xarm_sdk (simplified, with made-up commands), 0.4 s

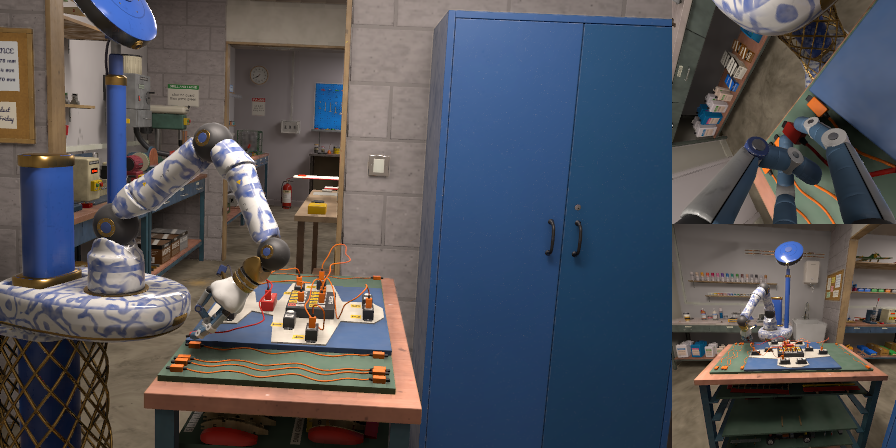R 358 -98 77, -66 -22 -71, 65 30 -70, 28, tips 0 28 102, 15 14 151, -14 11 151. Base. Camera 1150 -1338 555, -34 93 -15, 93 35 4
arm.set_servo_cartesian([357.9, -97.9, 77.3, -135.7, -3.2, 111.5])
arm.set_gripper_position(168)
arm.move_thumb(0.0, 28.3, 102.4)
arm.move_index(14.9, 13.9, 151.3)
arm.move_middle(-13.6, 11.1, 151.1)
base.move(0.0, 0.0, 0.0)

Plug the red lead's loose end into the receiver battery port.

arm.set_servo_cartesian([382.5, -31.1, 141.9, -147.1, -21.6, 124.5])
arm.set_gripper_position(79)
arm.move_index(1.5, 11.3, 146.1)
arm.move_middle(1.2, 10.3, 145.3)
